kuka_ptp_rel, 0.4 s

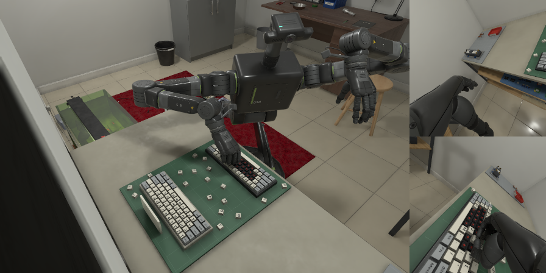R joints 125 80 -100 136 81 -60 31, 438 -226 35, 0 1 -100, 87 50 1, 0, tips 18 36 106, 19 55 108, 7 43 74, -10 40 66, -21 39 60. L joints 145 47 -82 116 95 -98 70, 458 171 244, 0 0 -100, -100 0 0, 96, tips 15 12 123, 21 -106 124, 4 -106 125, -13 -107 122, -28 -104 102. Torso joints 119. Base. Camera 1112 -401 754, -75 9 -65, 13 99 -2

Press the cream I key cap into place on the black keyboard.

R: PTP_REL {A1 -1.82, A2 0.24, A3 -0.92, A4 0.34, A5 -2.50, A6 1.44, A7 0.47}
R: SET_thumb({thumb_x 0.0, thumb_y 4.1, thumb_z 0.3})
R: SET_index({index_x 0.2, index_y -1.2, index_z 0.0})
L: PTP_REL {A1 -0.04, A2 -0.15, A3 -0.05, A4 -0.16, A5 -0.06, A6 0.02, A7 -0.03}
